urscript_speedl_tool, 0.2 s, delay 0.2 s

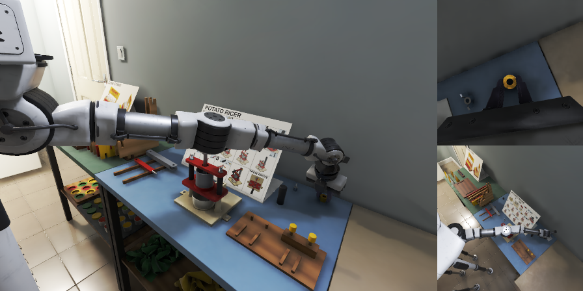R 410 432 616, 32 91 28, 66 0 -75, 25. Base. Camera 456, 2 38 92, 100 -6 0

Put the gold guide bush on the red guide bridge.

speedl(in_tool([0.004, -0.020, -0.100, 0.08, -0.05, -0.16]), a=5)
rq_move(255)
set_base([0.000, 0.000, 0.00])
